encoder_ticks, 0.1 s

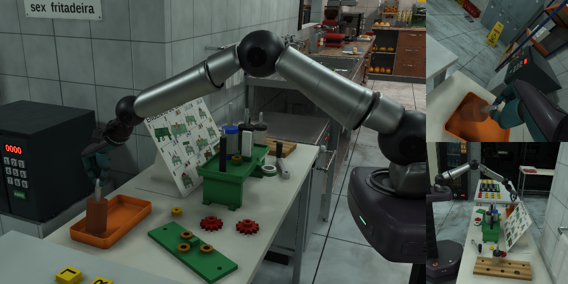R joints 13 64 -1 52 -9 28 15, 785 -168 901, -1 0 -100, 94 -35 -1, 1, tips 16 35 124, 17 55 125, 6 45 63, -10 43 56, -22 42 51. Torso joints 692. Base. Camera 418 806 1380, 5 -94 -34, -100 -6 1
2192,2771,2041,2645,1942,2365,2215,1,16,35,124,17,55,125,6,45,63,-10,43,56,-22,42,51,692,0,0,2048

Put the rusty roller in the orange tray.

2253,2779,2071,2660,1947,2338,2157,0,21,62,112,21,29,112,6,45,63,-10,43,56,-22,42,51,692,0,0,2048
